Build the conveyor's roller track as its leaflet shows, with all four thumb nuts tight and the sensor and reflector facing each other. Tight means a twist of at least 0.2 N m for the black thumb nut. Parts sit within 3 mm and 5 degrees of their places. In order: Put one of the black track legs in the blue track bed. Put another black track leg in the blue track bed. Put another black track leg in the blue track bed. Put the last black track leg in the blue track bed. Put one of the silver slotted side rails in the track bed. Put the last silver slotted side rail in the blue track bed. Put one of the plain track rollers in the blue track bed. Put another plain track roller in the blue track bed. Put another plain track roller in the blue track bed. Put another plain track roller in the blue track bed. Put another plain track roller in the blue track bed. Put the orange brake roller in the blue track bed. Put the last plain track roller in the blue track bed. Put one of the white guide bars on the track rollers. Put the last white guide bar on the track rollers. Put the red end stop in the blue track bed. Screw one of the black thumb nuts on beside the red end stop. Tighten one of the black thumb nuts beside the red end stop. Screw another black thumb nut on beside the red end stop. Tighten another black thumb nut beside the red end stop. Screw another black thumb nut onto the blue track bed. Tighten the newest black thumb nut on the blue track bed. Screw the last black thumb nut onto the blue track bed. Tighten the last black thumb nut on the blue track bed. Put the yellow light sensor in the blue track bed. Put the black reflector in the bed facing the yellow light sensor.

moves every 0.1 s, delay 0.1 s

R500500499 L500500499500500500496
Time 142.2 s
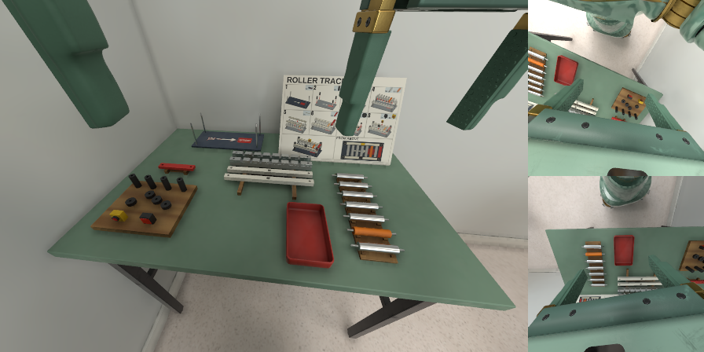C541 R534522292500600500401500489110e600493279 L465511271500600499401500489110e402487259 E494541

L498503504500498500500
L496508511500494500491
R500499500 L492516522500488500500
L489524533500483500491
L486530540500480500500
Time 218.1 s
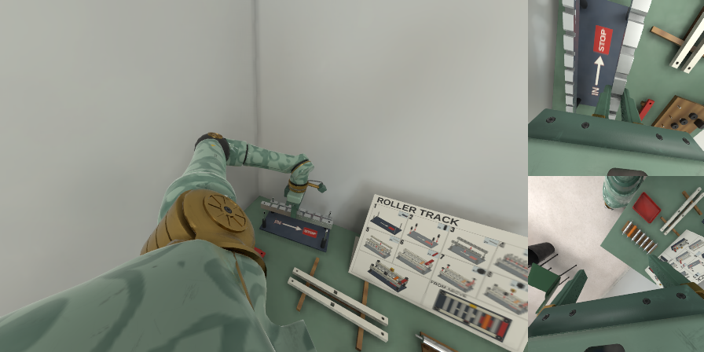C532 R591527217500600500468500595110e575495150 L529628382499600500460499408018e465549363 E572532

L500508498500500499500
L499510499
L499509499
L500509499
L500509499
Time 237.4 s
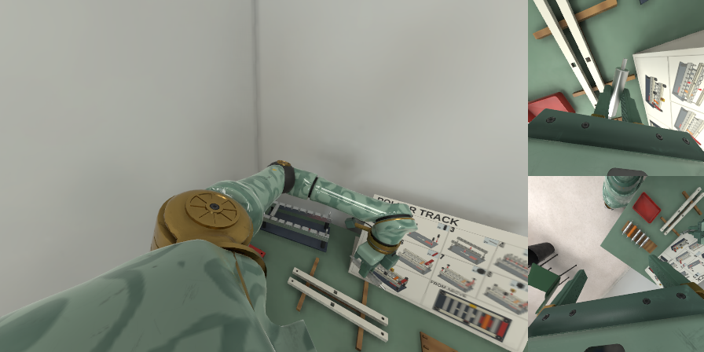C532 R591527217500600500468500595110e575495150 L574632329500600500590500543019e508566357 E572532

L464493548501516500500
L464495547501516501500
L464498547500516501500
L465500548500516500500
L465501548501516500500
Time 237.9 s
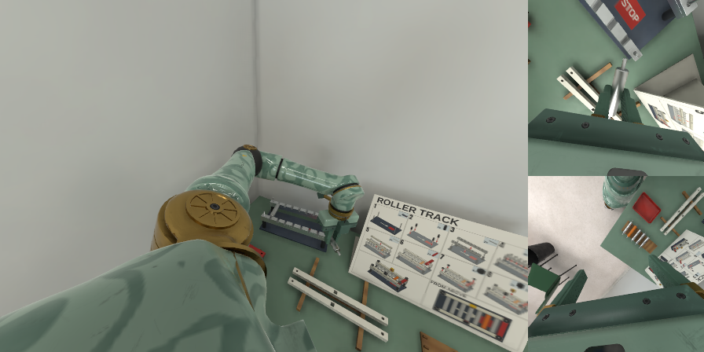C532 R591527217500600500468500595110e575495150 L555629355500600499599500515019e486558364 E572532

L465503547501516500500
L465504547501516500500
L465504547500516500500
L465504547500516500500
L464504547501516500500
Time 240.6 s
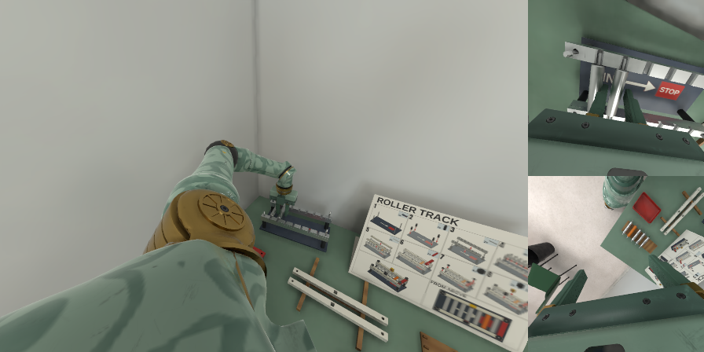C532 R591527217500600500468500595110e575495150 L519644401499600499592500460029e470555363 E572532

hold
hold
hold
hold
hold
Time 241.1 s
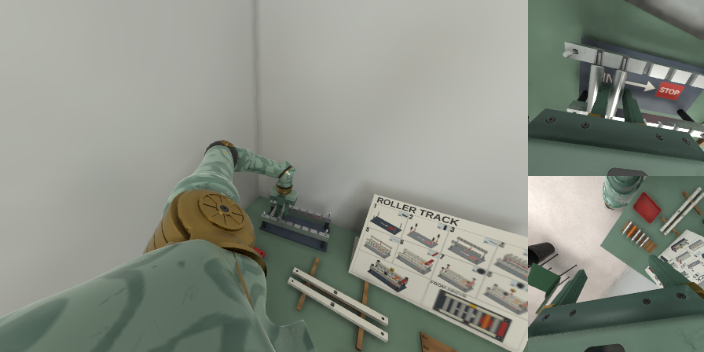C532 R591527217500600500468500595110e575495150 L519644401499600499592500460025e470555363 E572532

L500489500
L501479497500501500500
L509476485500506500500
L519480469500512500500
L527488459500516499500
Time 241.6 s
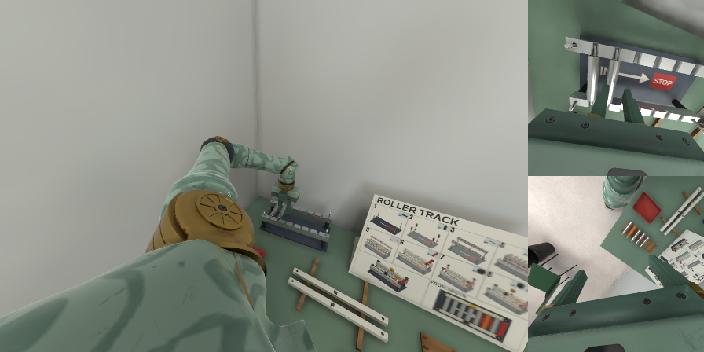C532 R591527217500600500468501595110e575495150 L522637397499600499589500455025e468552363 E572532

L531498453500517500500
L532502451500518500500
L532502451499519500500e519506502
L532502450499519500500e524505502
L532502450500518499503e526509501
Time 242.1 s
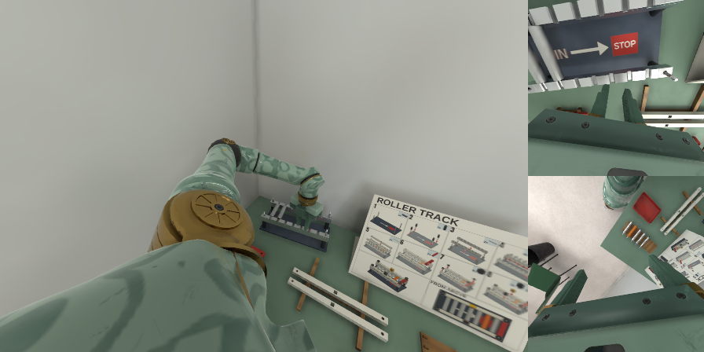C532 R591527217500600499468501595110e575495150 L539636372499600499569500428025e472554364 E572532

L532502451500518499500
L531502451500519500500
L532502451500519500500
L532502450499518500500
L532502450499518500500
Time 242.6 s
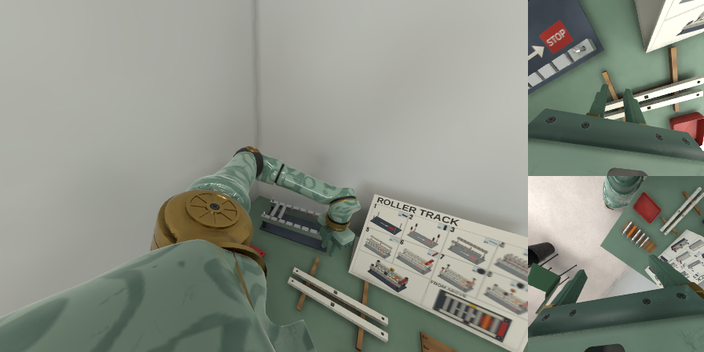C532 R591527217500600500468501595110e575495150 L556637346499600500541500409028e489559363 E572532

L531502451500519499500
L531502451500519499500
L531502451500518500500
L532501451500518500500
L532501451500518499503
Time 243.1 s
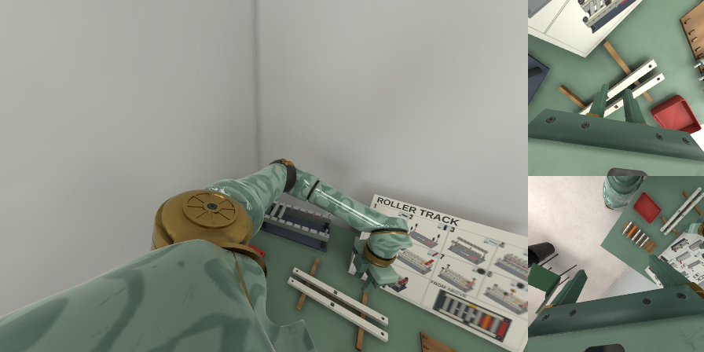C532 R591527217500600499468501595110e575495150 L574639320499600500508500400028e512565356 E572532

L531502450500519499500
L531502450500519500500
L531502451500518500500
L531502451499518499500
L531501451499519499500
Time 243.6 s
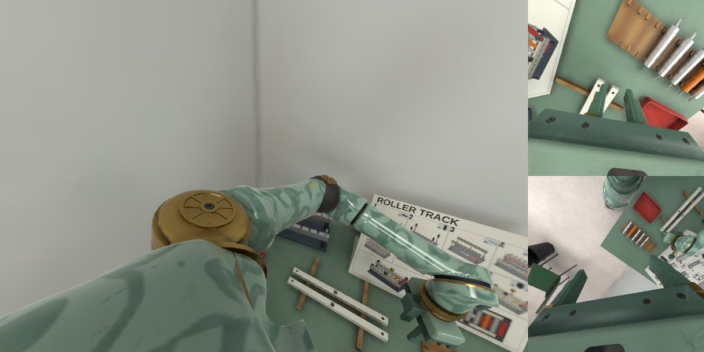C532 R591527217500600499468501595110e575495150 L591640293499600500473500404031e535568339 E572532

L530504452500518499500
L525513461500514499500
L518522471500511499500
L509526485
L503524496
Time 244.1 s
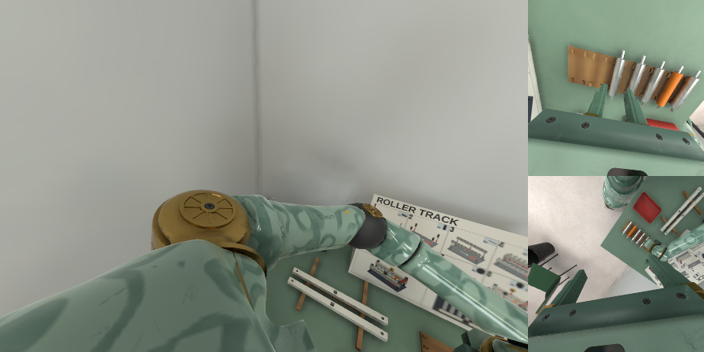C532 R591527217500600500468500595110e575495150 L604647273499600500448500415031e549571316 E572532

L500515501
hold
hold
L499500501500500500500
hold
L500501500
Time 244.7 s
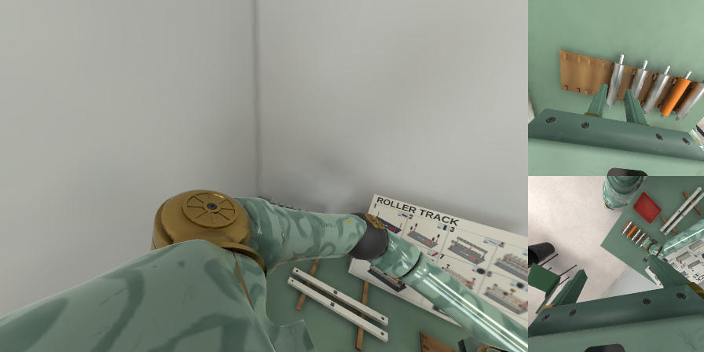C532 R591527217500600500468500595110e575495150 L605652273499600500448500414031e549574312 E572532

L500506500
L500513500
L501516501
L501515501
L500510501
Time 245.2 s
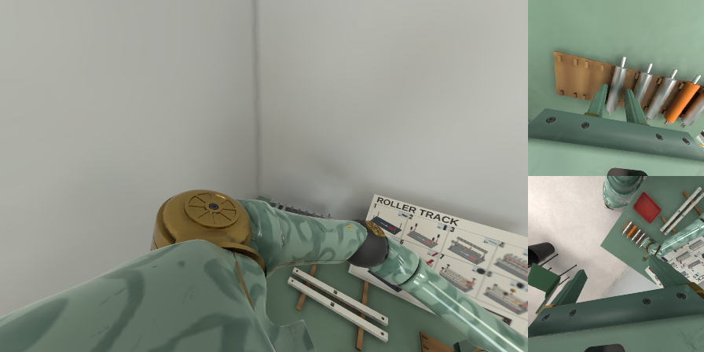C532 R591527217500600500468500595110e575495150 L605658273499600500448500414031e549577310 E572532

hold
hold
L500499500500500500469
hold
hold
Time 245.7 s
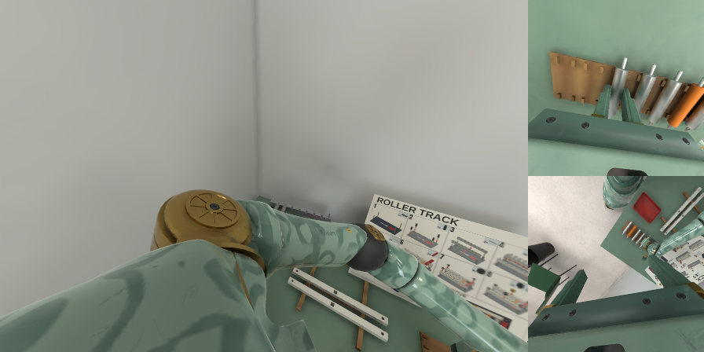C532 R591527217500600500468500595110e575495150 L605660273499600500448500414019e549578309 E572532

hold
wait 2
L499489499
L498478502500499500500
L490471512500495500500
L481470524500490500500
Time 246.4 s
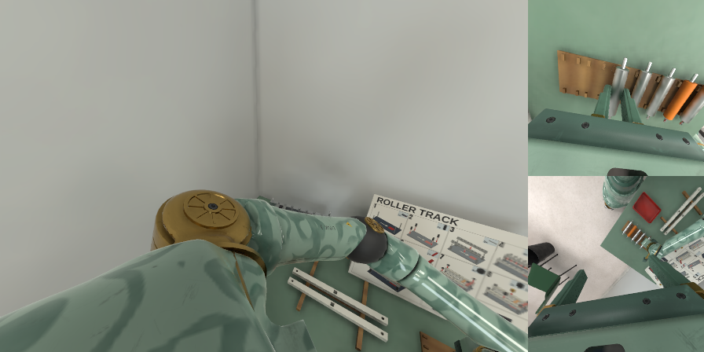C532 R591527217500600500468500595110e575495150 L604654274500600500449500414019e549576312 E572532

L472475536499485500500
L467483543499482501500
L464489546500481501500
L463489546500481501500
L463489546500481501500
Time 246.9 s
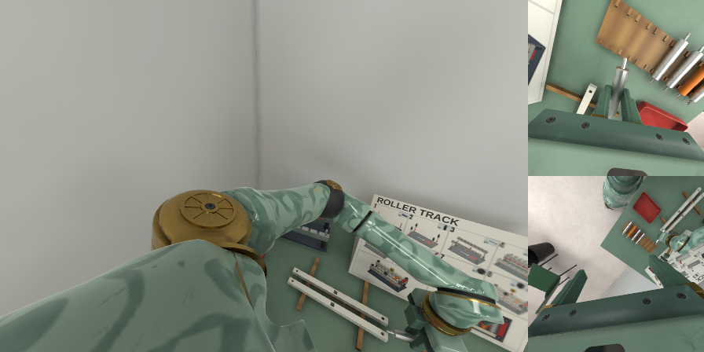C532 R591527217500600500468500595110e575495150 L588643294501600500477500403019e537570336 E572532

L464489546500481501500
L464490546500480501500
L463490546500480501500
L463489546500481501500
L463489546500481501500
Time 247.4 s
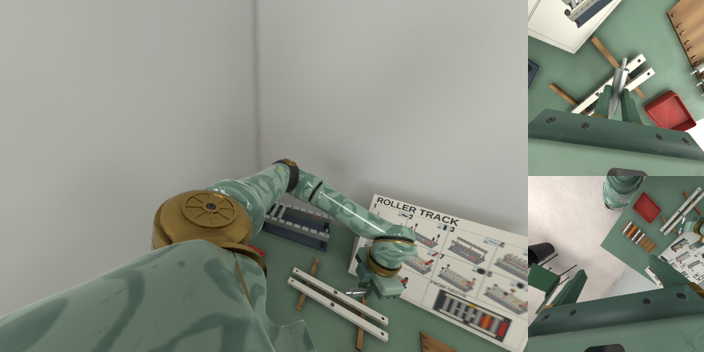C532 R591527217500600500468500595110e575495150 L569637318500600500512499401019e513565355 E572532

L463489546500481501500
L464490547500481501500
L465490547500481501500
L466490547500480501500
L467492548500480501500
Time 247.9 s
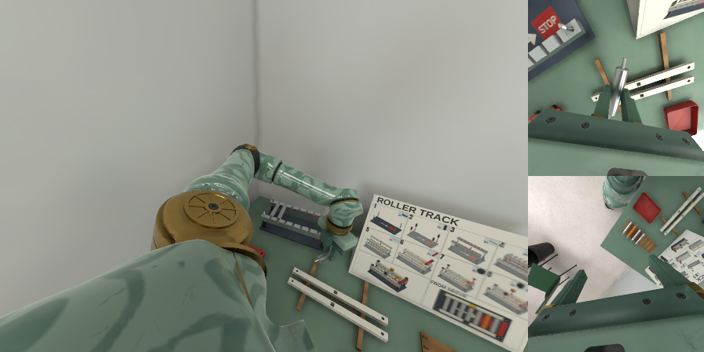C532 R591527217500600500468500595110e575495150 L550632342500600499546499411019e487558363 E572532

L469494549501481500500
L471496551501481500500
L474498552500481500500
L478501553500481500500
L482504555500481501500
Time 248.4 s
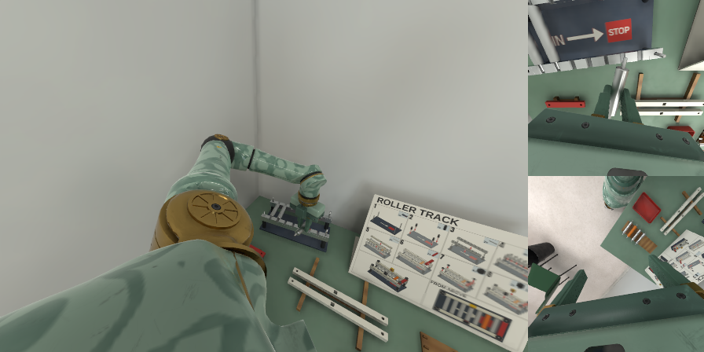C532 R591527217500600500468500595110e575495150 L535630369500600499575499433019e468551363 E572532

L485507555501482501500
L487509553501483500500
L490514542501486500500
L493517528501491500500
L497514514501496500500
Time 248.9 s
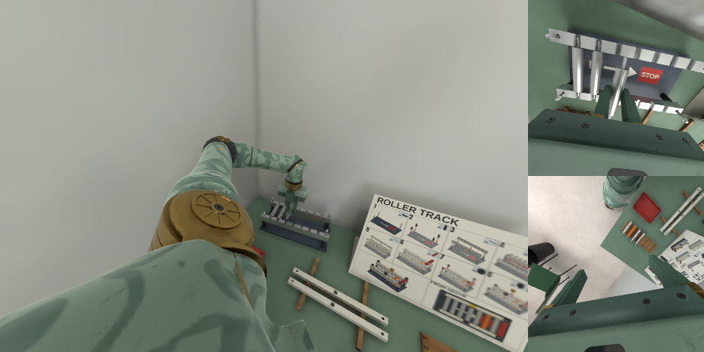C532 R591527217500600500468500595110e575495150 L527635395500600499591500459019e469552363 E572532

L499509504
hold
hold
hold
L501504499
